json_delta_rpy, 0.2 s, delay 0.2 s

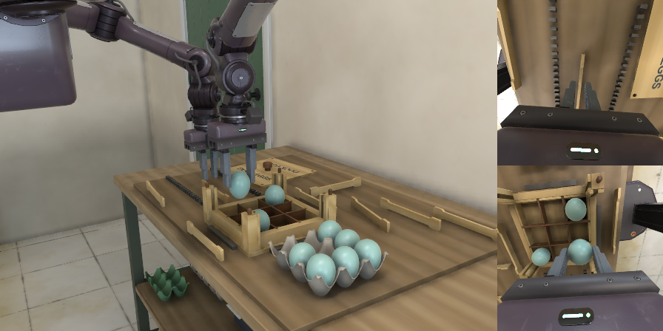R 429 -53 128, 0 0 -100, -100 4 0, 44. L 486 200 65, 0 0 -100, 100 -6 0, 16. Base. Camera -20 -838 416, 50 82 -28, 85 -52 -3

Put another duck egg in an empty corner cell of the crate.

{"right": {"position": {"x": 0.1, "y": 6.8, "z": -7.5}, "grip": 0.33}}
